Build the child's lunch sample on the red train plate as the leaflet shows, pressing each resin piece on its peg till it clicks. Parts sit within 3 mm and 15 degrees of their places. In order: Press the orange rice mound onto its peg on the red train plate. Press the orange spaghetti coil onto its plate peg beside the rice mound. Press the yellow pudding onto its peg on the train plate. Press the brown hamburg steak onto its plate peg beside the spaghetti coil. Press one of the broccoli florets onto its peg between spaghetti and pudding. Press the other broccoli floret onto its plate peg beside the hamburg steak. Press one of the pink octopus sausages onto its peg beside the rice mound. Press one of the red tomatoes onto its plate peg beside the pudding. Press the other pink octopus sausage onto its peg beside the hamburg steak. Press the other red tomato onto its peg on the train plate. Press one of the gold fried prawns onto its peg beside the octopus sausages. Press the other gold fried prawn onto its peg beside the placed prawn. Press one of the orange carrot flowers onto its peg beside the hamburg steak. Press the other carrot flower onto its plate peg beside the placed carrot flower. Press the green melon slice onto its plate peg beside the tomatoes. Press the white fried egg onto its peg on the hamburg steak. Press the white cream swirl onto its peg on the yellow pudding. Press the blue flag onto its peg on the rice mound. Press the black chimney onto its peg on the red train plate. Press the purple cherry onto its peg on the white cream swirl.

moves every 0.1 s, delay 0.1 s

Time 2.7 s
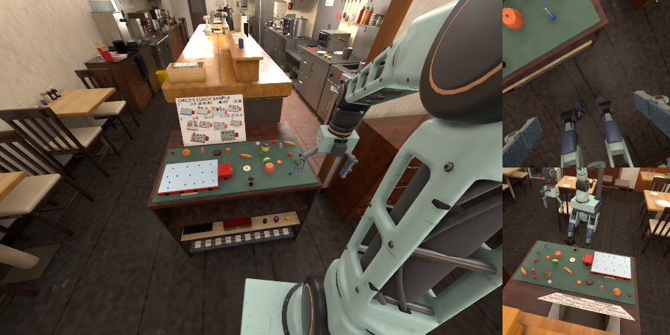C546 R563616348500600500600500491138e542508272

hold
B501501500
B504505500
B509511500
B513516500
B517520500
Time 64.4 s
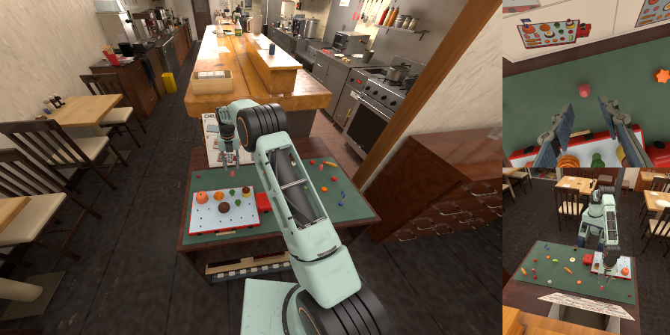C546 R475658401501600499599500517043e506556326

R499508502
hold
R500499500501500500500
hold
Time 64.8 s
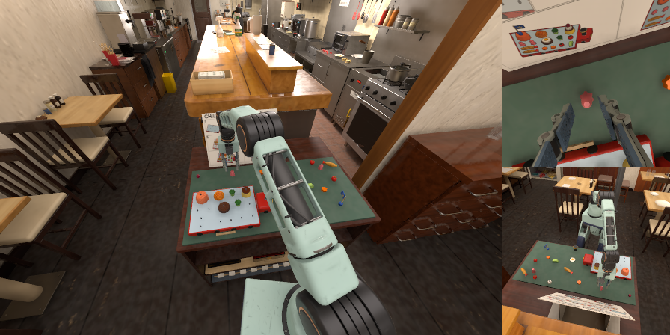C546 R474662403500600500599500515043e506560328

R500502500
R500510500
R500517501
R501519501
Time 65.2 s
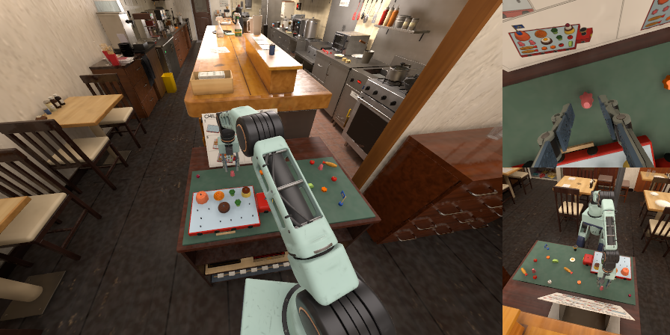C546 R474664403500600500599500515043e506560328

R501516500
R500510499
R499505500
hold
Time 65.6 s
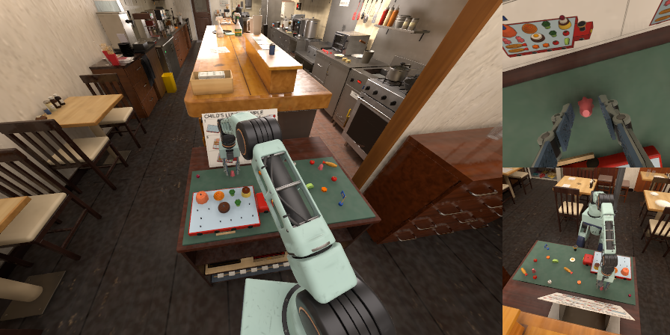C546 R475670403500600500599500515043e505563329

hold
R500500500500500500460
R500500500500500500460
R500500500500500500460
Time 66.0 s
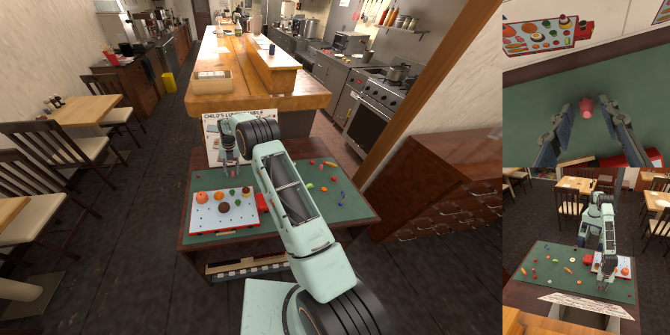C546 R475671403500600500599500515040e505564329

R501500500500500500465
hold
R500500500
R499498500
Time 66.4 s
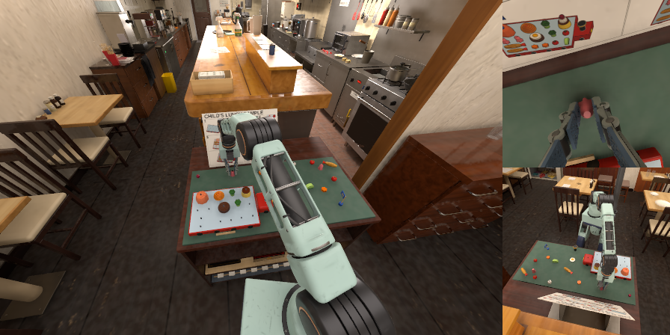C546 R475671403500600500599500515022e505564329

R499491499
R499483497
R495473491
R490466484
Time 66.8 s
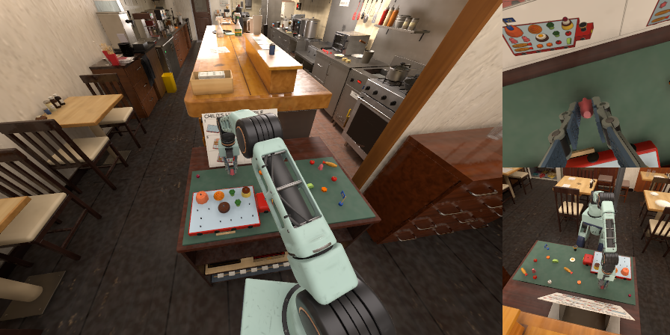C546 R474666402500600500599500515022e505561328

R485468475
R481475466
R477483459499499500500
R474489454
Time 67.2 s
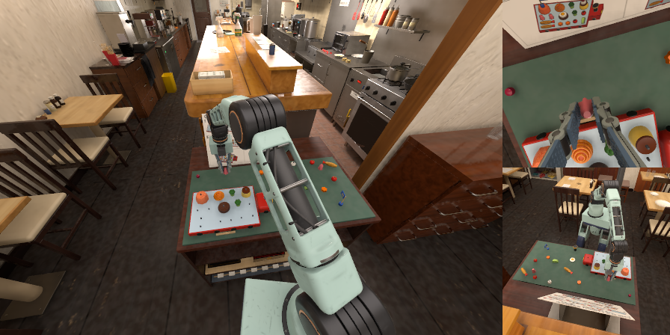C546 R467653390500600501599500515022e504547320

R472494452
R471497451
R472499452499499499500
R473500452
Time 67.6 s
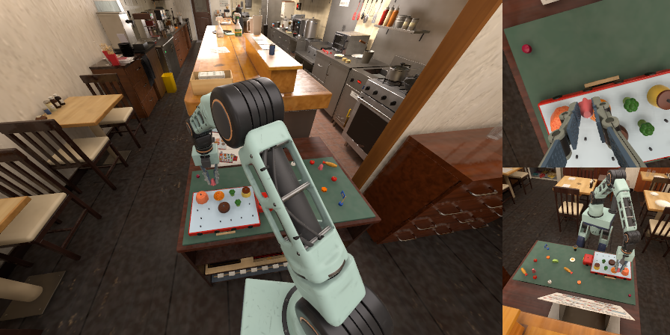C546 R455651369500600501599500516022e499537308

R473501453500499500500e486487474
R474503455
R479511465
R486520475
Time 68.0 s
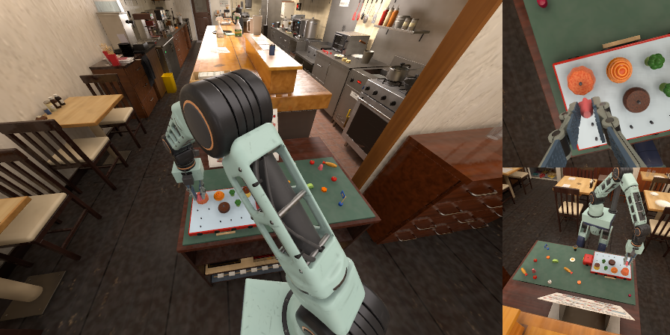C546 R443652349500600501599500517022e493531298

R493522487
R497517496
R500509499
R500502500
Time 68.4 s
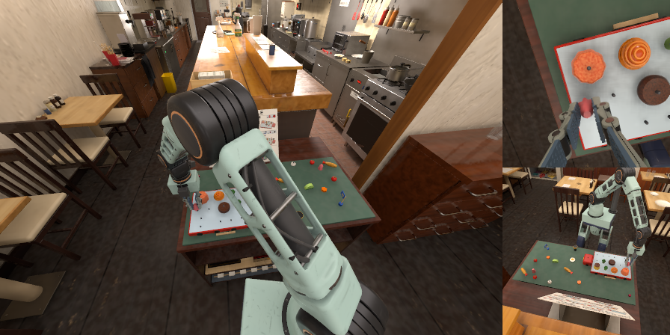C546 R441660344500600500599500517022e489534297

hold
hold
R501504500
R501507500
